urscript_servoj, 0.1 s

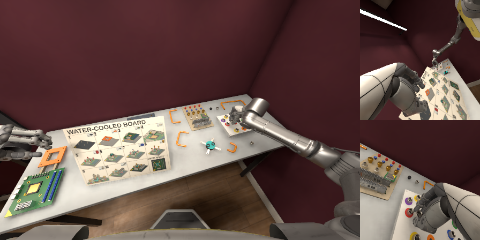R joints 30 58 -43 109 33 -66 55, 652 -344 888, -1 0 -100, 100 -4 -1, 11, tips 16 36 134, 26 62 135, 7 63 135, -11 45 63. L joints -40 63 57 126 137 -70 -48, 330 447 1109, 23 -44 -87, -49 72 -49, 29, tips 15 -28 134, 26 -73 135, 7 -74 135, -11 -44 71. Torso joints 760. Base. Camera 133 0 1458, 68 -1 -73, -1 -100 0
servoj([0.5253, 1.0187, -0.7442, 1.9028, 0.5823, -1.1433, 0.9648]) # right
rq_move(229) # right
set_thumb([0.016, 0.036, 0.134]) # right
set_index([0.026, 0.062, 0.135]) # right
set_middle([0.007, 0.063, 0.135]) # right
set_ring([-0.011, 0.045, 0.063]) # right
servoj([-0.6907, 1.1003, 0.9983, 2.2029, 2.3892, -1.2281, -0.8430]) # left
rq_move(184) # left
set_thumb([0.015, -0.028, 0.134]) # left
set_index([0.026, -0.073, 0.135]) # left
set_middle([0.007, -0.074, 0.135]) # left
set_ring([-0.011, -0.044, 0.071]) # left
set_torso([0.760])
set_base([0.000, 0.000, 0.0000])

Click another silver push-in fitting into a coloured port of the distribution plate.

servoj([0.5455, 1.0183, -0.7225, 1.7898, 0.5850, -1.1423, 0.9939]) # right
rq_move(255) # right
set_thumb([0.017, 0.047, 0.131]) # right
set_index([0.025, 0.056, 0.133]) # right
set_middle([0.007, 0.057, 0.133]) # right
set_ring([-0.011, 0.045, 0.061]) # right
rq_move(183) # left
set_index([0.026, -0.073, 0.136]) # left
set_middle([0.007, -0.074, 0.136]) # left
set_base([0.000, 0.000, -0.0003])
